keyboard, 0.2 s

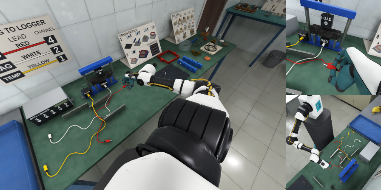R -117 601 549, -38 90 -23, -60 -5 80, 1, tips 18 36 106, 19 58 107, 7 45 63, -10 43 56, -22 42 51. Base. Head -55 51. Camera 703, 0 78 62, 100 0 0

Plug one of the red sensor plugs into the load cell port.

> a12 r5 w2 e8 j1 x1 thumb 0 4 -2 index 0 -3 -2
